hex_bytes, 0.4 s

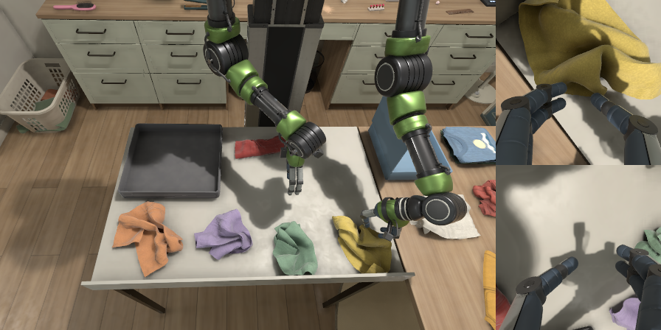R 168 805 487, 1 98 -19, 9 -19 -98, 49, tips 0 -9 146, 12 57 147, -12 57 147. L 419 817 318, 0 100 0, -86 0 50, 31, tips 0 25 145, 12 -24 147, -12 -23 147. Base. Camera 868, 3 83 55, 100 -3 0

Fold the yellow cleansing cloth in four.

8008008008008008009C880080080080080080080080080080180A8D6815807800D2B8007B97ED80083E7EF8008357ED800800800
